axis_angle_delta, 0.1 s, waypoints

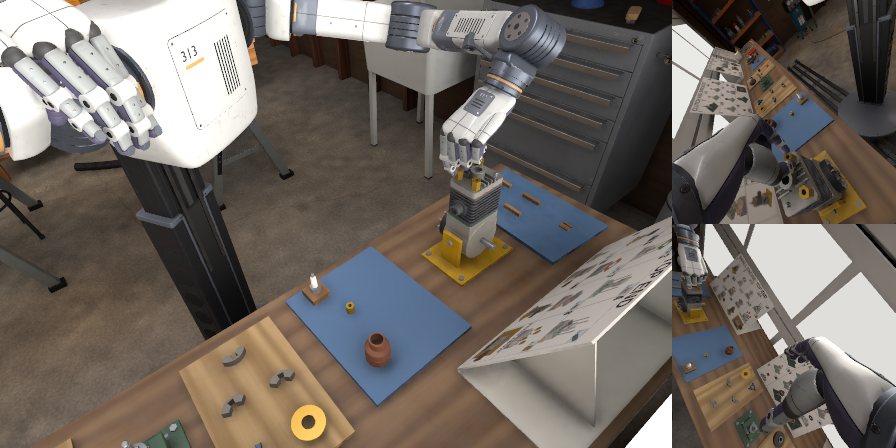R 292 -344 495, 0 0 -100, 100 0 0, 96, tips 15 -12 123, 21 106 124, 4 106 125, -13 107 122, -28 104 102. L 557 61 220, -1 0 -100, 57 82 0, 2, tips 16 -34 124, 16 -59 125, 7 -45 62, -10 -42 56, -22 -42 51. Base. Camera 659 -577 668, -37 65 -67, 91 41 -10

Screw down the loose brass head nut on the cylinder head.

right position: 0.0 0.0 -0.1
left position: 0.0 -0.1 0.5; rotation: 0.01 0.00 1.00 24.3; gripper: 0.6; thumb: 0.0 0.3 0.0; index: 0.0 -0.3 0.0; middle: 0.0 0.1 0.0; ring: 0.0 0.1 0.0; little: 0.0 0.1 0.1
base: 0.0 0.0 0.0
